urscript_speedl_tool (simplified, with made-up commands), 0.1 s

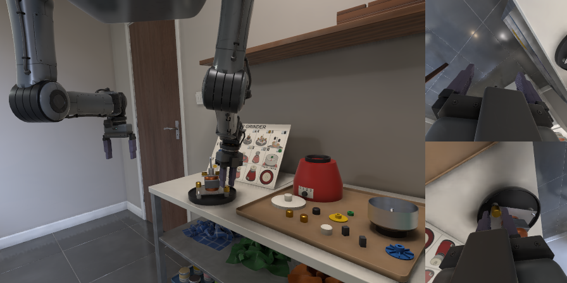R 41 296 926, -13 99 6, -89 -9 -45, 29. L -367 176 958, 0 100 0, 98 0 -20, 94. Base. Camera 365, -1 14 99, 100 5 0

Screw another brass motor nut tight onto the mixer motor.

right: speedl(in_tool([0.017, -0.015, -0.009, 0.03, 0.02, -0.79]), a=5)
right: rq_move(176)
left: speedl(in_tool([0.000, 0.000, 0.000, 0.00, 0.00, 0.00]), a=5)
left: rq_move(0)
set_base([0.000, 0.000, 0.00])
